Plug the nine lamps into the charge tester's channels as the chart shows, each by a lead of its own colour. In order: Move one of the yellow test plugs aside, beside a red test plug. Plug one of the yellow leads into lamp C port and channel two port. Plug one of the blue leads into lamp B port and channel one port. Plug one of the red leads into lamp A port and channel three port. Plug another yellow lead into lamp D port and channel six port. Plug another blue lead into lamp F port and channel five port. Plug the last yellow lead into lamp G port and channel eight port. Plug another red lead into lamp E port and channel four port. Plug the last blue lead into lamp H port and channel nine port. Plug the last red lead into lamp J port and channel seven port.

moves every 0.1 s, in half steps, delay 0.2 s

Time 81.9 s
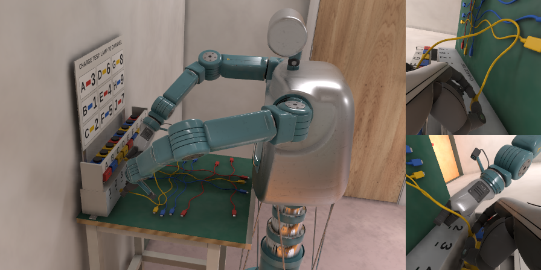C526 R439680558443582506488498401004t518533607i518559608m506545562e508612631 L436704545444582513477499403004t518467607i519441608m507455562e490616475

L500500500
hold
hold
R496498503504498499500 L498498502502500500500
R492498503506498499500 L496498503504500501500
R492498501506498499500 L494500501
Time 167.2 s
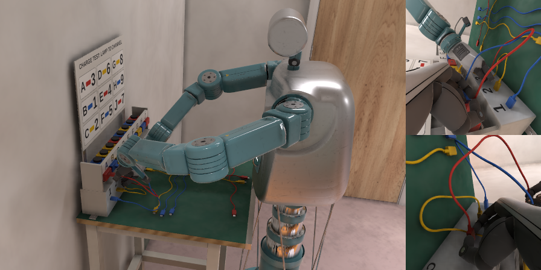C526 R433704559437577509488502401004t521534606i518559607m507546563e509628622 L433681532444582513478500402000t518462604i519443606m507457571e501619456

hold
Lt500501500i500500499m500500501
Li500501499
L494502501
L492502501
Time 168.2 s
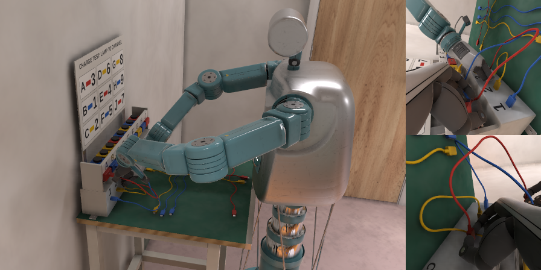C526 R433704559437577509487502401004t521534606i518559607m507546563e509628622 L432681532444582512479500402002t520465606i518441608m507457574e501619457

L487498505t496501501
L485498505t495501501
L485498505t494501501
L485498505t493501501
Lt492501501
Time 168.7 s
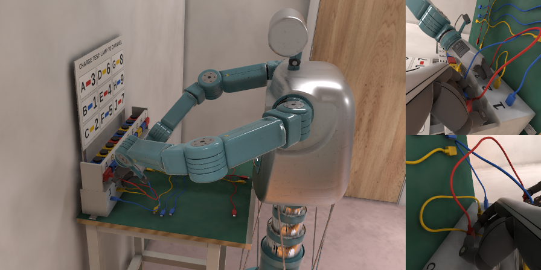C526 R433704559436577509487502401003t521534607i518559608m507546563e509628621 L431681531444582512479500402002t521465606i518440608m507457574e500620458

Lt491501502
hold
Lt490501502i500501500
L483498505t489501502
hold
Lt488501502
L483496507
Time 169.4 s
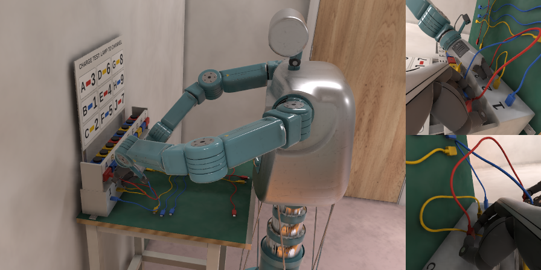C526 R433704559436577509487502401003t521534607i518559608m507546563e509628621 L431681531445582512479500402001t520465606i518440608m507457574e500620458

L487496506t487501501
L491496506e495490505
L495496505t488502501i500501499e496490503
L495494505t490505502i500498499
Lt491508502i500495500
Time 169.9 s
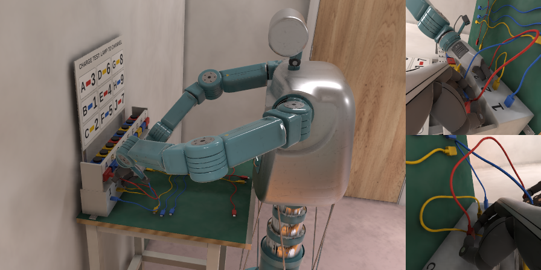C526 R433704559436577509488502401003t521534607i518559608m507546563e509628621 L432681531444582512479500402001t516465606i518441608m507457574e501618457

L491498506t493509502i499495500
L491498504t494508502
Lt495507502
Lt496506502
Lt497506501
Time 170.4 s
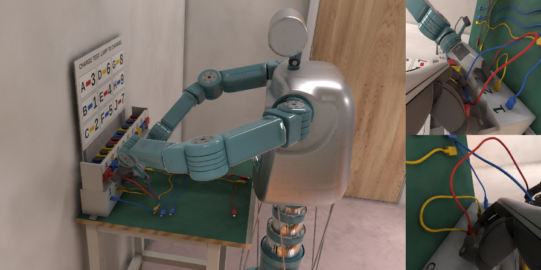C526 R433704559436577509488502401003t521534607i518559608m507546563e509628622 L433681532444582512479500402009t513471607i518436608m507457574e501618457

Lt499504501
Lt506498499
Lt506495499
Lt505496499
hold
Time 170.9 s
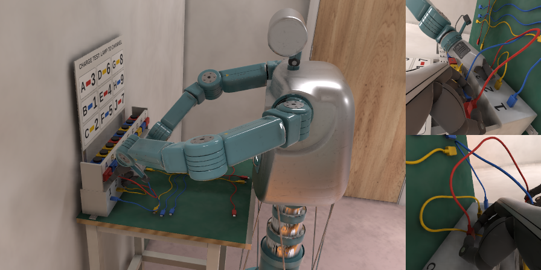C526 R433704559437577509487502401003t521534607i518559608m507546563e509628622 L432681532444582512479500402012t515473607i518436608m507457574e500618457

Rt499516491i503485491m500499501 L500502500500498500500
Rt498508496i502493496m500499504e503508504 L502502498500494500500
R498502500t497499500i500502499m500500507 L501502496500494500500t501496499i501505500
Rt497495501i499505500m500498508 L502502498
Rt496494502i498506501m500499508 Lt500497500
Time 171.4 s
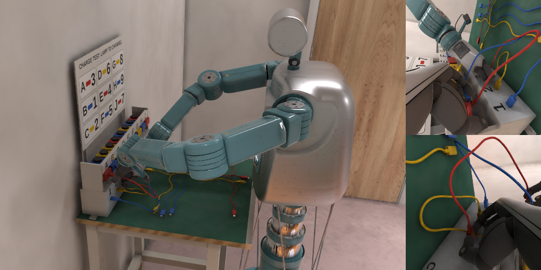C526 R433704560437577509487502401003t521534606i519559607m507544567e509630622 L432681532443582510482500402009t517471607i518436608m507457574e501617457

R500500500i498506501 L502500500t500498500
Rt499499499i499502500 Lt500498500
L500500502t500501500i500501500
Ri500499500 L498500502t500497498i500505498m500500498
Ri500499500 L497500505t500500499i500501500m500499500
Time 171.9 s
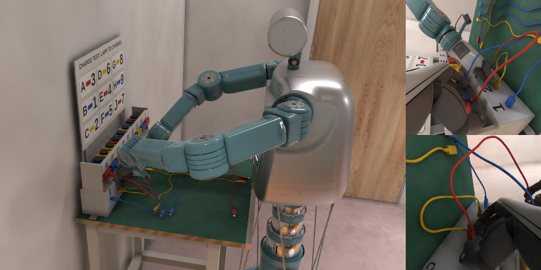C526 R432704559436577509487502401011t517529607i517566608m507543574e509630622 L432681532443582510482500402003t518467606i519441608m507457574e501617457

L496500503t500496499i500503499m500500499
L494500503t500500501i500497501m500500501
L494500501
L492498501i499497501
L490498502t499501501
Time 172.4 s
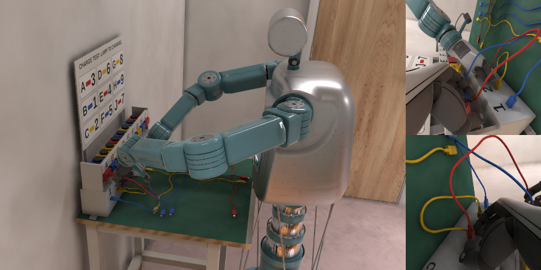C526 R432704559436577509487502401010t517529606i517565608m507543574e509630622 L432681532444582510482500402000t518465606i519442607m507457574e500617457

L488498502i499497502
L486498501
hold
L484496501t498502502
Lt497502502i499497503
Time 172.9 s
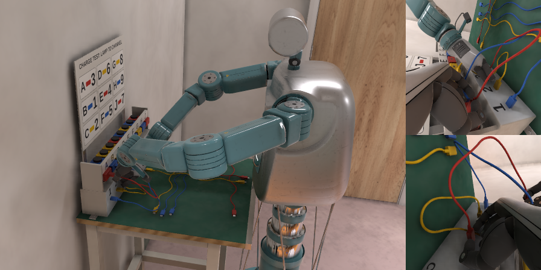C526 R433704559436577509487502401010t517529606i517565608m507543574e509630622 L432681532444582510482500402000t519464606i519442607m507457574e500618458

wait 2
Lt496503502i498496503
hold
R496504501
Lt496503502
Lt495503502i498495504
Lt495504502
hold
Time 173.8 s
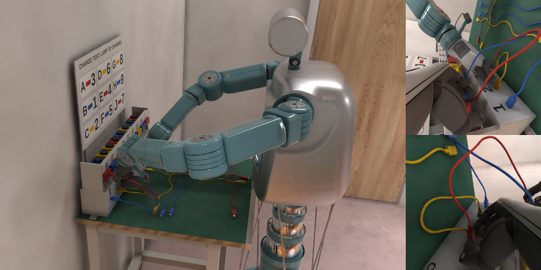C526 R433704559436577509487502401010t517529606i517565608m507543574e509630622 L432681532444582510482500402000t519464606i518442607m507457574e500618458

Lt495504502
L484498501i500500499
Li501503498
L484496501t493504503i501503497
hold
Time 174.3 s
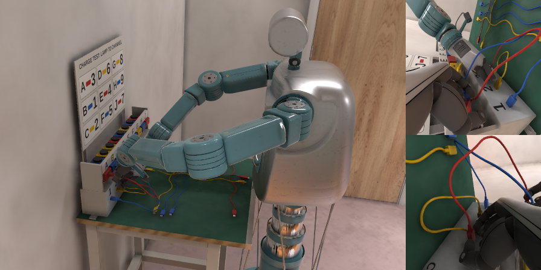C526 R432704559436577509487502401010t517529606i517565608m507543574e509630622 L431681532444582510482500402002t520465605i518438609m507457574e500618458

L484494501t492504503i500501499
Lt492505503i500501500
Lt491505503
L488496500
L492498499t490505503
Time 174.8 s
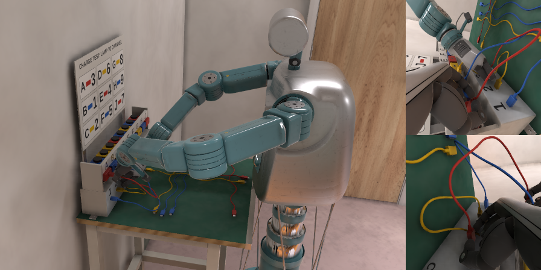C526 R433704559436577509487502401010t517529606i517565608m507543574e509630622 L431681532444582510482500402001t519465606i518440608m507457574e500618458

L494500501
L498500500
L498498498t492510503i499495500
L496498499t494511502
Lt496511502
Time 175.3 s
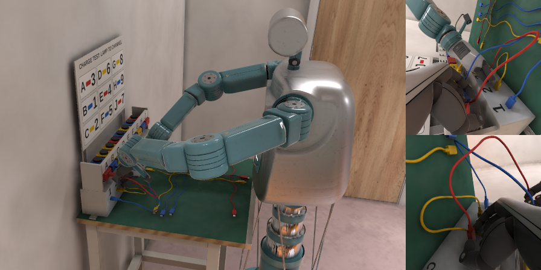C526 R432704560437577509487502401010t517529606i517565608m507543574e509630622 L433681532444582510482500402003t514467607i518440608m507457574e501617457

Lt501504500
Lt506497499
Lt506495498
Lt505496498
hold
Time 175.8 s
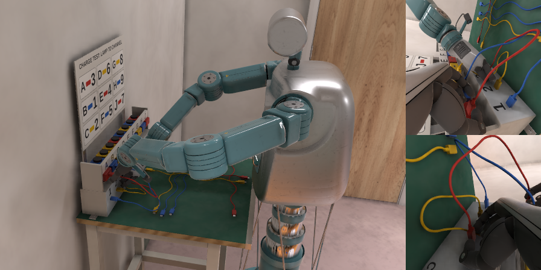C526 R432704560437577509487502401010t517529606i517565608m507543574e509630622 L432681532443582510482500402012t515473608i518436608m507457574e501617457

hold
Lt500499500
hold
L502500500
L502498500
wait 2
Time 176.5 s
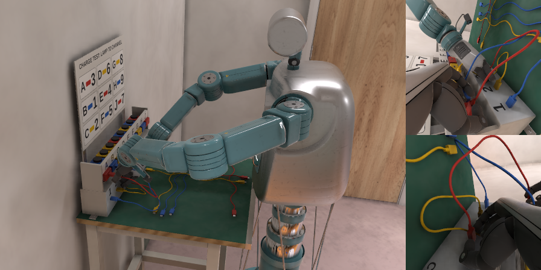C526 R432704559437577509487502401010t517529606i517565608m507543574e509630622 L432681532443582510482500402009t517470606i518436608m507457574e501617457

hold
L506494497
L513486494
L520480486
L525478483
L531478478
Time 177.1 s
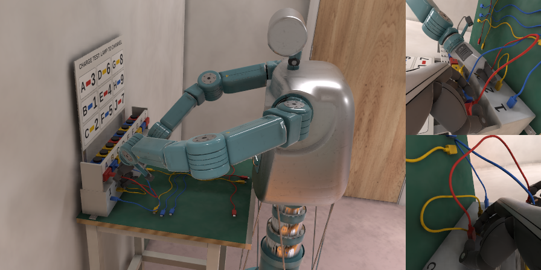C526 R432704560437577509487502401010t517529606i517565608m507543574e509630622 L435678531443582510482500402009t517470606i518436608m507457574e503616454

L532482476
L528484476
L521488482
L511494492
L504498497
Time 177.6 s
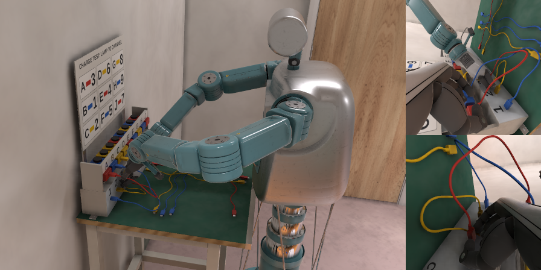C526 R432704559437577509487502401010t517529606i517565608m507543574e509630622 L442674525443582510482500402009t517470606i518436608m507457574e509613447

hold
hold
R514490499e503512526
R528480499e507518550
R542468505e508514564 L500500502e498492502
R556464508
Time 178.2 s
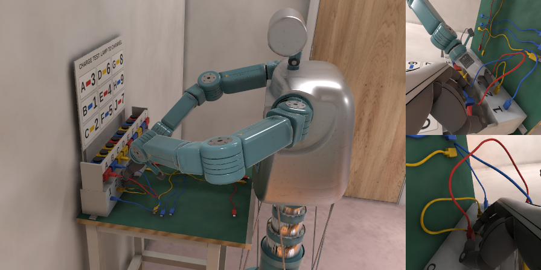C526 R435702559437577509487502401010t517529606i517565608m507543574e510632627 L442674524443582510482500402009t517470606i518436608m507457574e510613447

R574460515500506500500
R585462521500512498500
R579470530498524498500
R564482537497534496500
R550490538497540496500 L501502506
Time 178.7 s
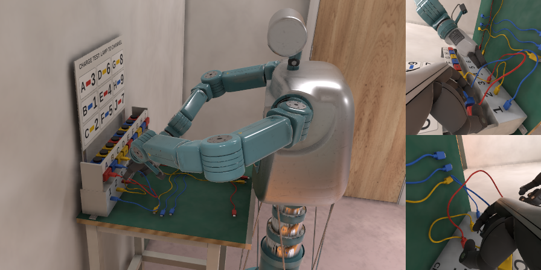C526 R453693564438577514479501402010t517529606i517565608m507543574e515636645 L442673525443582510482500402009t517470606i518436608m507457574e510612447

R541496535497542496500 L505504513
R537498534497542496500 L508506523
R535498536499540496500e509518502 L509508527
R537498534499540496500e506514499 L510510531
R535498534500540498500 L511512537500502500500
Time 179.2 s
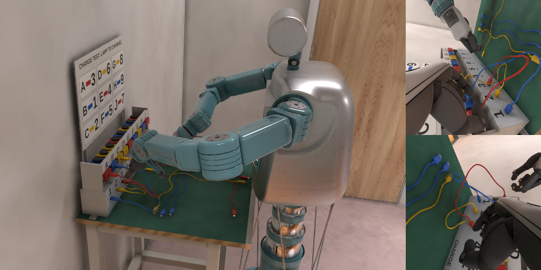C526 R465691575449580533445500416010t517529606i517565608m507543574e519643649 L444675529443582510482500402009t517470606i518436608m507457574e508612449

R535498534498540498500 L514514540
R537496536498540498500 L517514546
R539498537499540496500 L518516552500502500500
R539498537499540496500e501506494 L518516554
R543500537500540498500e501504494 L518518556
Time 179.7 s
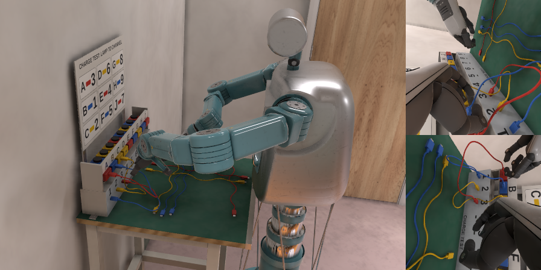C526 R475690585466581547419500441010t517529606i517565608m507543574e522648649 L447678540444582511481500402009t517470606i518436608m507457574e502611455

R545500536500540500500e505512493 L519518558500502500500
R550504538500540500500e511522492 L521518559
R550506538500540500500e502512491 L519518558
R549506534500538498500e464444490 L518518556500502500500
R549504534502538498500e433380480 L518518556
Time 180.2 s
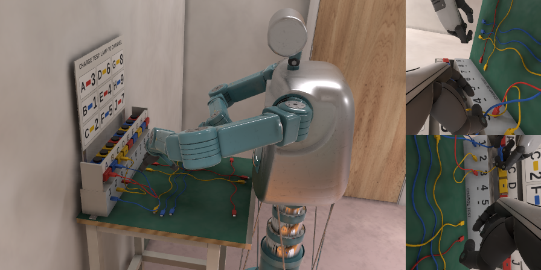C526 R488691595485582555403499474010t517529606i517565608m507543574e523651648 L452683555444582511480500402009t517470606i518436608m507457574e496616464

R546502540504542499500e437370469 L518516556502502500500
R548504542502544498500e459400467 L521518557
R548504542500542498500e476430472 L519518558500502500500
R548504542500542498500e486450478 L519518558
R550504540502542498500e491466483 L519518558500502500500
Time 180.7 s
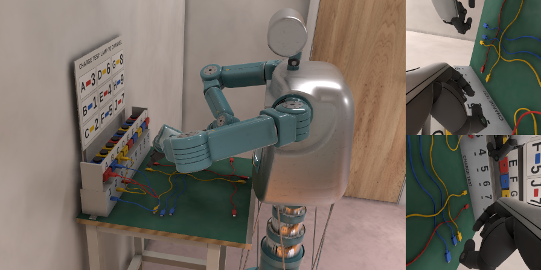C526 R501692605505582557400499509010t517529606i517565608m507543574e511626642 L457688570444582512478500402009t517470606i518436608m507457574e491624474

R552504539502542498500e495476493 L521518557
R552506537500542498500e498484500 L521518557500502500500
R549506536500542498500e499486504 L517520558
R547506526500540498500e497484494 L511522559
R543506514502540498500e495482485 L506528556500502500500
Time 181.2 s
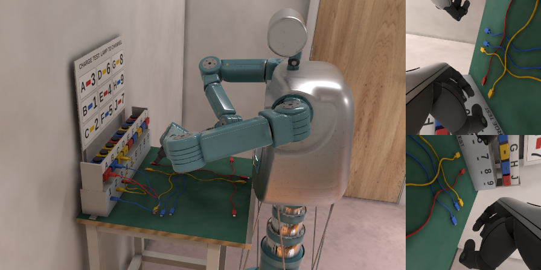C526 R515693615525582551411500545010t517529606i517565608m507543574e510620641 L462692585445582513477500403009t517470606i518436608m507457574e489631487

R538508497500542500500e494488477 L497530551
R533510482500542500500e495506474 L490536545
R529512470500540498500e494508467 L480538536
R527512460500540498500e493508463 L475536529
R525512457500540500500 L473532521502502502500
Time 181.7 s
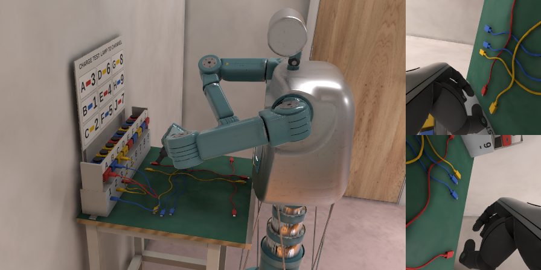C526 R526695613542582539433500574010t517529606i517565608m507543574e509618635 L461701598445583513476499403009t517470606i518436608m507457574e489636501

R524512455500540500500 L474528515
R525512457500540500500 L476524511500500500500
R525512457500540500500e500518480 L479520508
R525512459500540500500e500512480 L481516506
R525512457500540500500e503520485 L485514505
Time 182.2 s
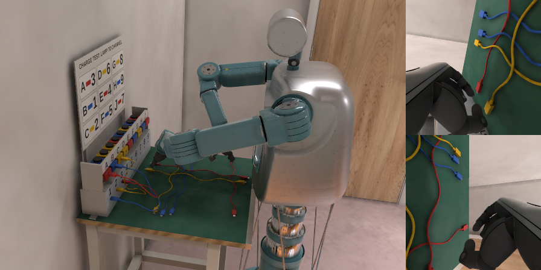C526 R533698601553582521464500593010t517529606i517565608m507543574e508624628 L454708602445582514475500403009t517470606i518436608m507457574e490638509

R527516458498540500500e507534495 L490508502
R527522460498538498500e500508480
R524530465500534498500e492472459
R519532470500528500500e493460449
R511522484500516502500e496472468 L500500500
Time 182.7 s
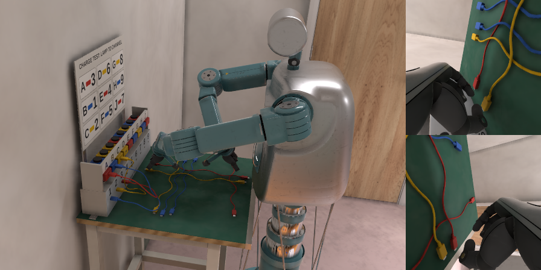C526 R540704589558581502497500600010t517529606i517565608m507543574e508626622 L452710602445582514475500403009t517470606i517436608m507457574e490637511

Re500490488
R500502500498502500500
R500500500
hold
R502506498500502500500e499500494
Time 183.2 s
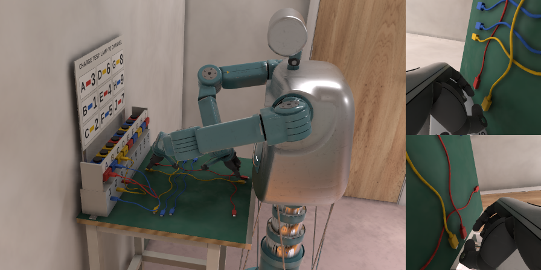C526 R541706587557582497505500600010t517529606i517565608m507543574e508623618 L452710602445582514475500403009t517470606i518436608m507457574e490637512

R505518493500508500500e501502482
R507522493500510500500e501502482
R505514495
hold
R500500500
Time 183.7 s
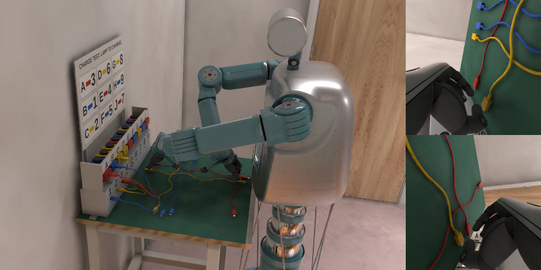C526 R543710586557582494510500599010t517529606i517565608m507543574e508623615 L452710602445582514476500403009t517470606i517436608m507457574e490637511

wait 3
R502498500
hold
R502498500
hold
hold
R500510500 L500510500
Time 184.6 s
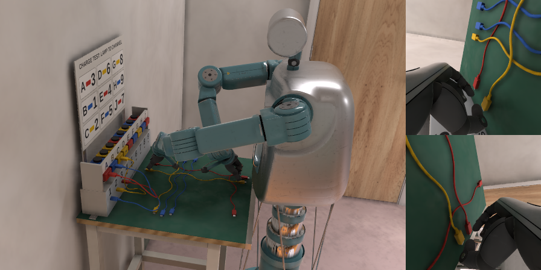C526 R543710585557582494510500600010t517529606i517565608m507543574e508623615 L452710602445582514476500403009t517470606i517436608m507457574e490637511

R500522500502498500500 L500520498500502502500
R500530500e507538503 L500528498
R498530500500498500500e508544513 L500526498
R498526502e508536513 L500522502
R500518502e505524507 L500518502
R500510500e503514504
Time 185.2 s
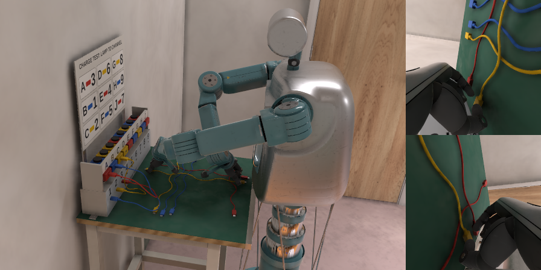C526 R543715586558582495509500600010t517529606i517565608m507543574e509631616 L452716602444582514475500403009t517470606i518436608m507457574e491640513

L500506498
hold
hold
Rt500502501i500498501 Lt500498500i500502500
Rt501504500i501495500 Lt501496500i501505500
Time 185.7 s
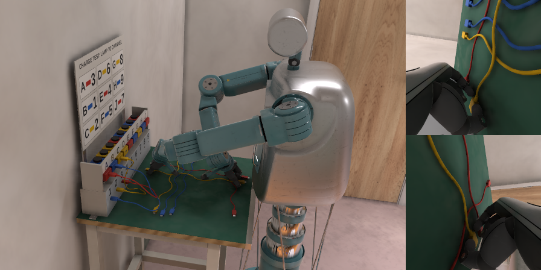C526 R543717586557582496509499600010t517529606i518565607m507543574e510632617 L452717602444582515475500403009t517470606i518436608m507457574e492641514

hold
R500506498t501504500i501495500 Lt501496500
Ri500495500 Li500505500
Lt500499499i500503499
Rt500500499i500498499 Lt501494496i501508496m500500497
Rt501506496i501492496m500500497 Lt502487492i503513492
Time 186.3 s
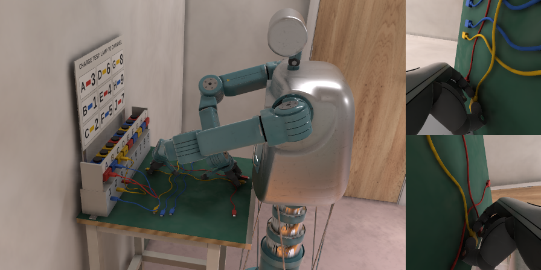C526 R543717586557582496509499600004t517533606i518561607m507543574e510632617 L452717603444582515475500403003t517467606i518440608m507457574e492641514

Rt502512493i503487493 Lt502486492i503514492m500500497
Rt502514493i503486493m500500497 Lt502484492i503516492m500500497
Rt502515493i503485493m500500497 Lm500500497
Ri501485492m500500497 Lm500500497
Rt502515492m500500497 Lm500500497
